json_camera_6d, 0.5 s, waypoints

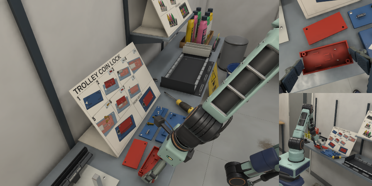R 52 237 646, -34 60 73, 50 -54 68, 119. Camera 615, -3 -79 -61
{"arm": {"position": [0.052, 0.237, 0.646], "rotation": [-0.800, -0.590, 0.112, 0.496, -0.544, 0.676], "gripper": 0.119}}

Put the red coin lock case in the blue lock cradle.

{"arm": {"position": [0.126, 0.132, 0.730], "rotation": [-0.816, -0.572, 0.085, 0.462, -0.557, 0.690], "gripper": 0.109}}
